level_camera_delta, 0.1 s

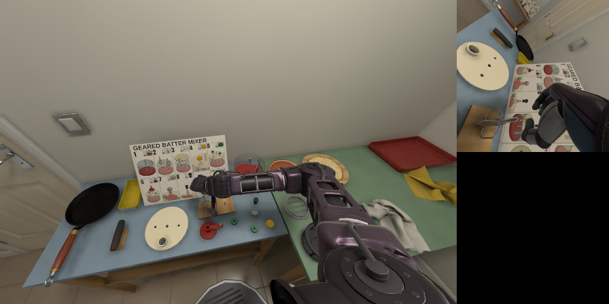R -108 547 332, 3 94 34, -95 -8 31, 9, tips 14 24 91, 15 55 91, 5 37 62, -8 34 55, -18 32 50. Base. Head -21 44. Camera 703, 0 70 72, 100 0 0

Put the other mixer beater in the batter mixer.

R500515500500500500499t500501500i500499500m500500500r500500500l500500500
